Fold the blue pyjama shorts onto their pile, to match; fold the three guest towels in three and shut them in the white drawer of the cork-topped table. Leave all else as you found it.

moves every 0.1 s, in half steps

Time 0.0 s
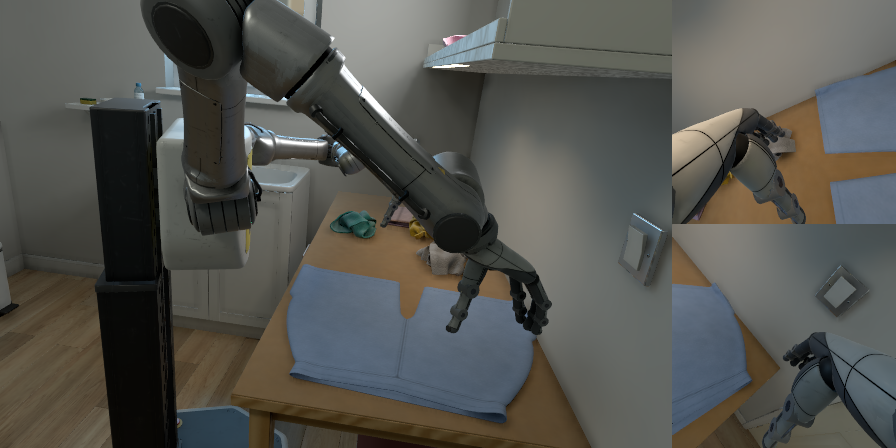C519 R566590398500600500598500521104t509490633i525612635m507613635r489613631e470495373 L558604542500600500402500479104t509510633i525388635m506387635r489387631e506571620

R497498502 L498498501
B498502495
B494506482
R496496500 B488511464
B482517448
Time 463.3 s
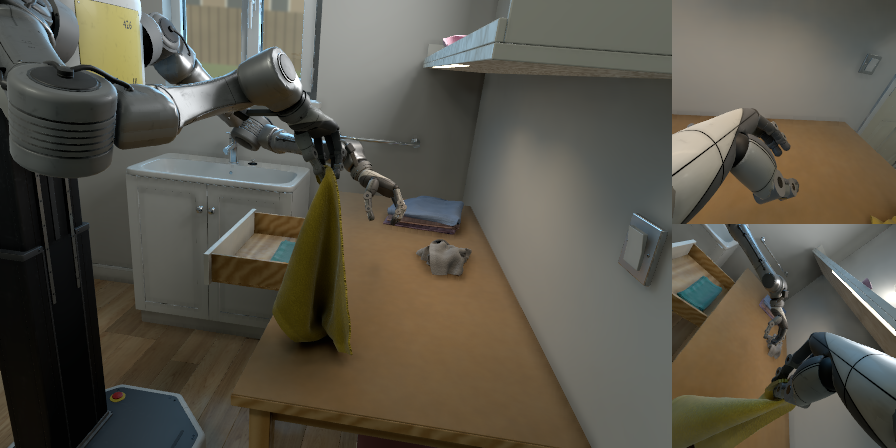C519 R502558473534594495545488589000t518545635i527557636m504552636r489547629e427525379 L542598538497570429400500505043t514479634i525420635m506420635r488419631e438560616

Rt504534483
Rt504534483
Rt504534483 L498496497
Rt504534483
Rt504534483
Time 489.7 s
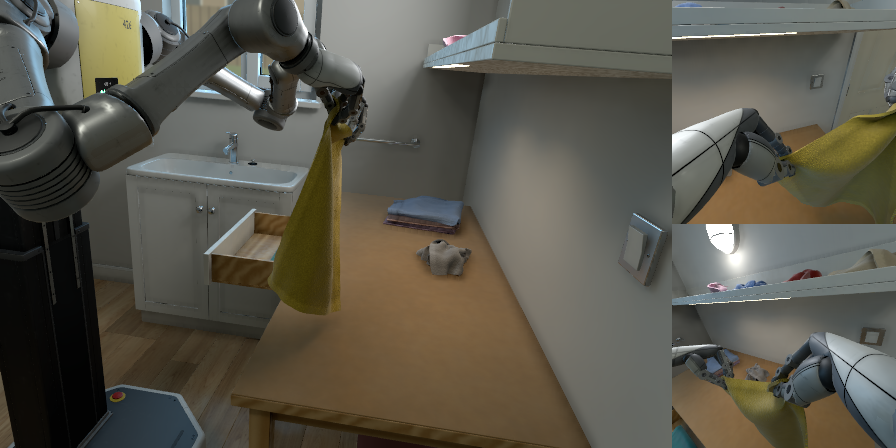C519 R504525463502572570599491506000t518545634i527557636m504552636r489546629e419538378 L511542510496586450401504514000t517458635i526446636m504448635r489449632e455542613

R507518496504526502500t504533483 L512456511528496492500t505464482
R508520497504526502500t504533483 L512458511528496492500t505464482
R510518496504526502500t504533483 L512456511528496492500t505464482
R508516497502524503500t504533483 L511460510526496493500t505464482
R505512497501518502500t504533483 L507466507520498494500t505464482
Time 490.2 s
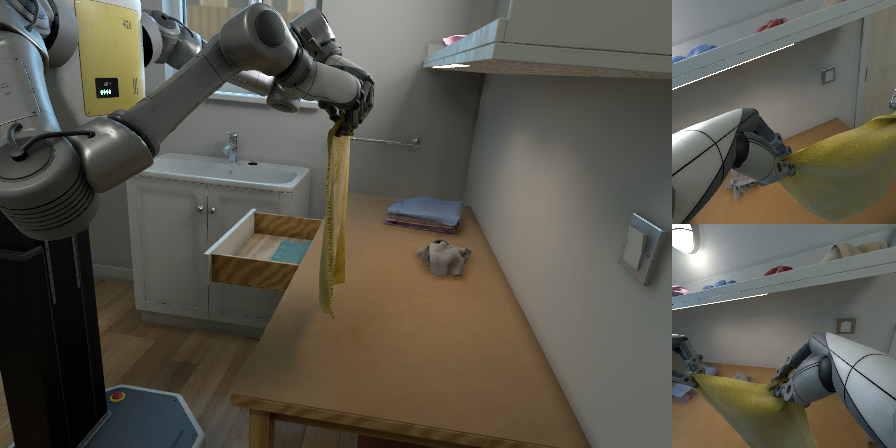C519 R507530462516570570599494484000t518546634i527557636m504552636r489546629e417546382 L515532514504596471401507511000t517458635i526446636m504448635r489449632e465528609

R503508498500512500500t504533483 L502478503514498496500t505464482
R500504500500506500500t504533483 L499488503t505464482
Rt504533483 Lt505464482
Rt504533483 Lt505464482
Rt504533483 Lt505464482
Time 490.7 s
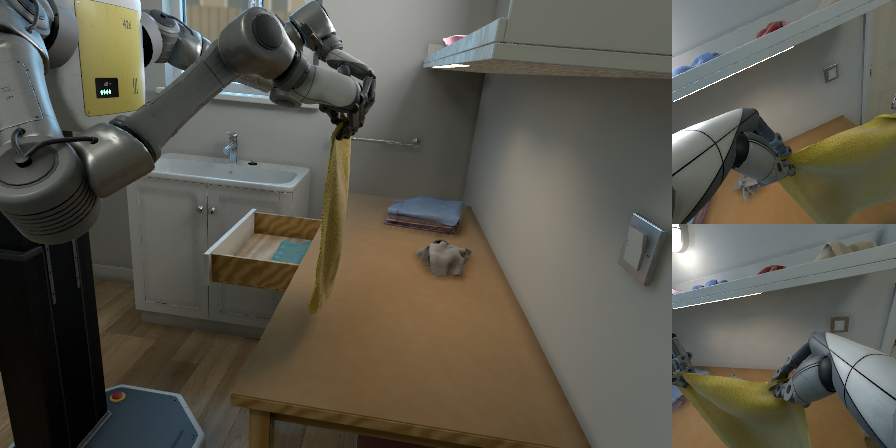C519 R508531462518570569598494480000t518546634i527557636m504552636r489546629e417547383 L516530514505597475401508511000t517458635i526446636m504448635r489449632e467524607

Rt504533483 Lt505464482
Rt504533483 Lt505464482
Rt504533483 Lt505464482
Rt504533483 Lt505464482
Rt504533483 Lt505464482
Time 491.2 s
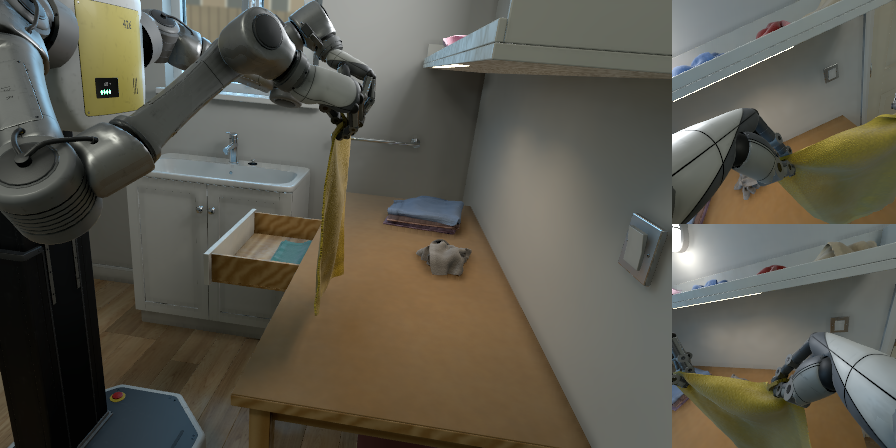C519 R508531462518570569598494480000t518546634i527557636m504552636r489546629e417547383 L516530514505597475401508511000t517458635i526446636m504448635r489449632e467524607

Rt504533483 Lt505464482
R498498501t504533483 Lt505464482
R499498503t504533483 Lt505464482
Rt504533483 Lt505464482
Rt504533483 Lt505464482
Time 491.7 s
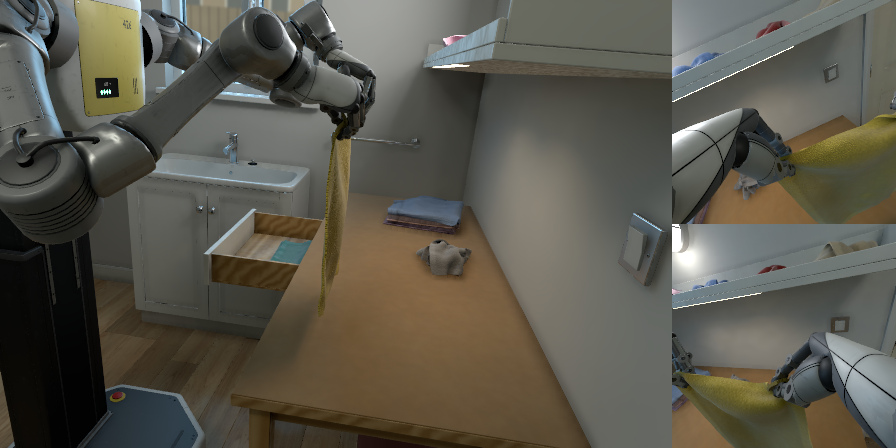C519 R508531462518570569598494481000t518546634i527557636m504552636r489546629e418547383 L516530514505597475401508511000t517458635i526446636m504448635r489449632e467524607

Rt504533483 Lt505464482
Rt504533483 Lt505464482
Rt504533483 Lt505464482
Rt504533483 Lt505464482
Rt504533483 Lt505464482
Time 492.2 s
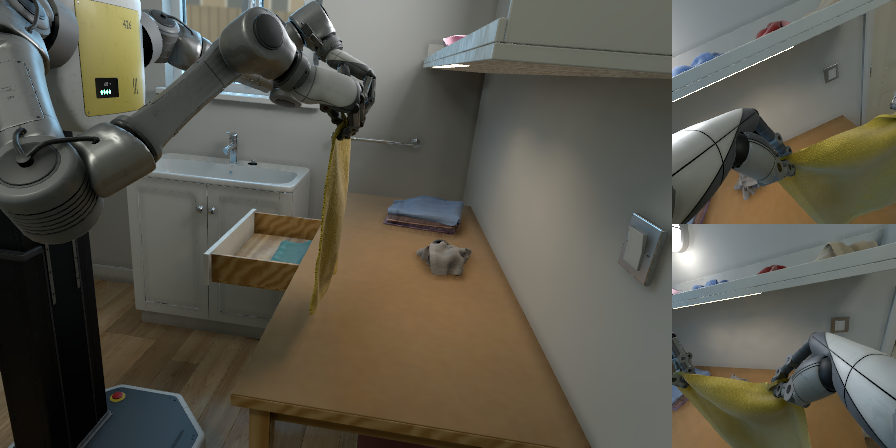C519 R508531462518570569598494480000t518546634i527557636m504552636r489546629e418547383 L516530514505597475401508511000t517458635i526446636m504448635r489449632e467524607

Rt504533483 Lt505464482
Rt504533483 Lt505464482
Rt504533483 Lt505464482
Rt504533483 Lt505464482
Rt504533483 Lt505464482
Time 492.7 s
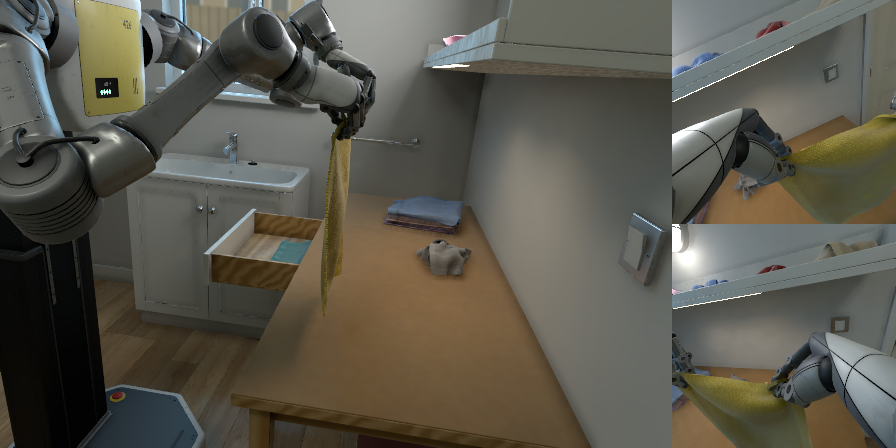C519 R508531462518570569598494480000t518546634i527557636m504552636r489546629e417547383 L516530514505597475401508511000t517458635i526446636m504448635r489449632e467524607

Rt504533483 Lt505464482
Rt504533483 Lt505464482
Rt504533483 Lt505464482
R500496500501500497500t504533483 L500498500499500498500t505464482
R506496499500500496500t504533483 L506496499500502496500t505464482
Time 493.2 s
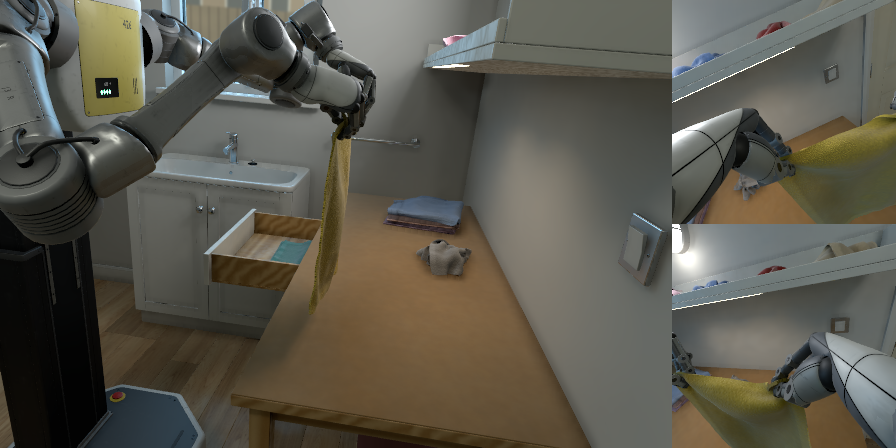C519 R509530462519569570598493481000t518546634i527557636m504552636r489546629e417547383 L516530514506597475401509511000t517458635i526446636m504448635r489449632e467524607

R515496498499500491500t504533483 L515496498499502491500t505464482
R527494497498498485500t504533483 L524494497498500485500t505464482
R531492497497498483500t504533483 L531494497497500483500t505464482
R533492496496498482500t504533483 L533492496498502482500t505464482
R533492496497498480500t504533483 L533492496498502482500t505464482
